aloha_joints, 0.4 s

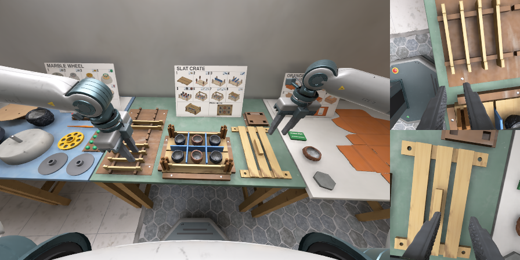R joints 89 66 -85 118 -88 94 -126, 511 -370 139, 0 0 -100, -3 -100 0, 50. L joints 117 53 -117 143 -84 74 -7, 392 239 142, 0 -1 -100, 100 -3 0, 30. Torso joints 684. Base. Head 0 49. Camera 133 -1 582, 66 0 -75, 0 -100 0
[2.039, 0.927, -2.040, 2.491, -1.470, 1.288, -0.114, 0.23, 1.560, 1.146, -1.485, 2.062, -1.543, 1.638, -2.195, 0.39, 0.684, 0.000, 0.000, 0.000, 0.000, 0.850]

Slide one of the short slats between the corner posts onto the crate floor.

[2.007, 1.166, -2.109, 2.459, -1.569, 1.352, -0.351, 0.23, 1.558, 1.145, -1.486, 2.060, -1.545, 1.637, -2.196, 0.39, 0.684, 0.000, 0.000, 0.000, -0.001, 0.850]
